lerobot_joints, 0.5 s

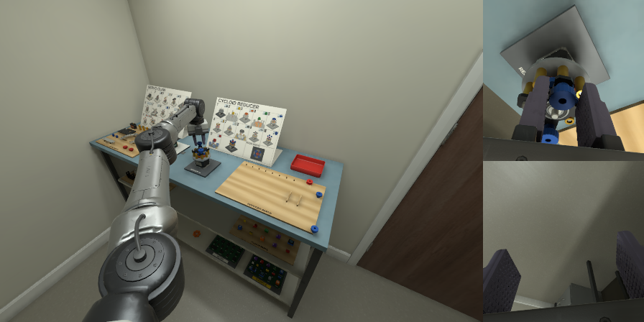R joints -8 112 26 115 -63 95 -147, 377 -427 292, 0 0 -100, 0 -100 0, 94. L joints 84 107 -81 37 88 -94 34, 47 917 134, 0 0 -100, 97 24 0, 29. Torso joints 296. Base. Head 84 35. Camera 169 88 583, 9 82 -57, 99 -10 0
{"right_j1.pos": -8.5, "right_j2.pos": 111.8, "right_j3.pos": 26.1, "right_j4.pos": 114.6, "right_j5.pos": -63.3, "right_j6.pos": 95.3, "right_j7.pos": -147.5, "right_grip.pos": 100, "left_j1.pos": 83.8, "left_j2.pos": 106.7, "left_j3.pos": -80.6, "left_j4.pos": 37.1, "left_j5.pos": 88.1, "left_j6.pos": -93.6, "left_j7.pos": 34.1, "left_grip.pos": 31, "t1.pos": 296.3, "forward.pos": 0.0, "left.pos": 0.0, "turn_left.pos": 0.0, "pan.pos": 84.0, "tilt.pos": 35.0}

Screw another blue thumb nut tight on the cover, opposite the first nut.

{"right_j1.pos": -8.3, "right_j2.pos": 112.1, "right_j3.pos": 26.3, "right_j4.pos": 114.3, "right_j5.pos": -62.9, "right_j6.pos": 95.6, "right_j7.pos": -147.6, "right_grip.pos": 100, "left_j1.pos": 85.1, "left_j2.pos": 106.4, "left_j3.pos": -79.5, "left_j4.pos": 36.6, "left_j5.pos": 86.2, "left_j6.pos": -94.7, "left_j7.pos": 102.0, "left_grip.pos": 31, "t1.pos": 293.0, "forward.pos": -0.1, "left.pos": 0.0, "turn_left.pos": 0.0, "pan.pos": 84.0, "tilt.pos": 35.0}
